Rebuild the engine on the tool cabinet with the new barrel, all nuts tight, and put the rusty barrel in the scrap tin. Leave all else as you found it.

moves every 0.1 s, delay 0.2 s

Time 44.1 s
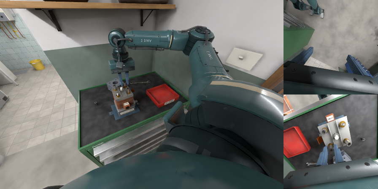C542 R476573352499600500403499477020e550521344 L368549207501600499430500428110e404503142 E454542

R500501500500561500500e500496499
R500501500500561500500
R500499500500560500500
R500500500500560500500e501496499
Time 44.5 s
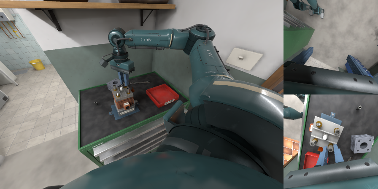C542 R476573352499600500421499562020e550519344 L368549207501600500430500428110e404503142 E454542

R500500500500560500500
R500500500500560500500
R500500500500561500500e500496499
R500500500500561500500
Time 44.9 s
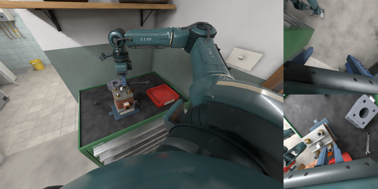C542 R475573352499600500498500600020e550518344 L368549207501600499430500428110e404503142 E454542

R500500500500560500500e500494498
R500500500500560500500
R500499500500560500500
R500499500500560500500e500493498
